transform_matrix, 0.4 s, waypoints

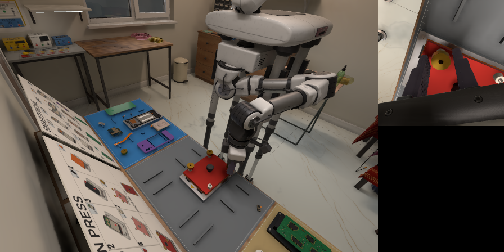R 525 259 61, -1 0 -100, 80 60 -1, 33. Base. Camera 940 442 556, -57 -55 -61, -73 68 7
matrix: -0.599 0.800 -0.010 0.525 0.801 0.599 -0.001 0.259 0.006 -0.008 -1.000 0.061; gripper: 0.033
base: 0.000 0.000 0.000

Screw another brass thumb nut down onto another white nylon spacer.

matrix: -0.078 0.997 -0.009 0.525 0.997 0.078 0.007 0.259 0.008 -0.009 -1.000 0.061; gripper: 0.019
